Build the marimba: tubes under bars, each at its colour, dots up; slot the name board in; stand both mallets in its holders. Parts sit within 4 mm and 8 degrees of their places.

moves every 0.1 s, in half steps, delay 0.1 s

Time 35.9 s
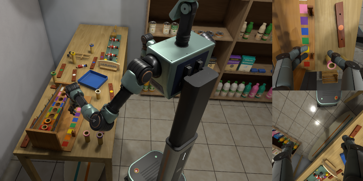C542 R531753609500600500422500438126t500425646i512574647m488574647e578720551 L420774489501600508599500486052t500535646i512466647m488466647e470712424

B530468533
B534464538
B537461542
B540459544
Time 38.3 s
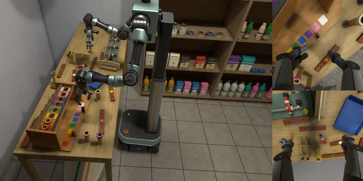C542 R409753682500600500492500400126t500425646i512574647m488574647e484720676 L422774518495600506578500563052t500535646i512466647m488466647e505711510

B512487514
B507492509
hold
hold
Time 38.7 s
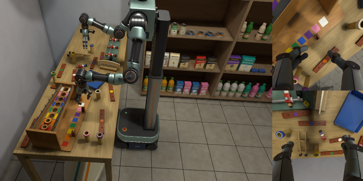C542 R401753682500600500497500400126t500425646i512574647m488574647e477720680 L422774520495600506575500566052t500535646i512466647m488466647e505711515

hold
L510502519500504500500
L515506544500508500500
L525512577502512501500
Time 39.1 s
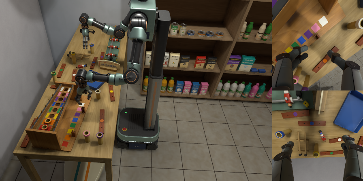C542 R402753681500600500497500400126t500425646i512574647m488574647e477720680 L423774520495600506576500566052t500535646i512466647m488466647e505712515

L535516600502514501500
L545518612503514504500
L547518616504514505500
L547518611505510503500
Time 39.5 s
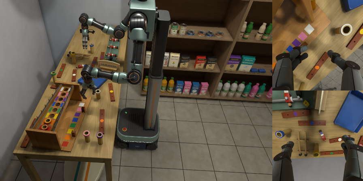C542 R401753682500600500497500400126t500425646i512574647m488574647e477720680 L429778540494600508582500558052t500535646i512466647m488466647e512720527

L540516603505508503500
L534516586505504503500
L523518562505502503500
L513522534
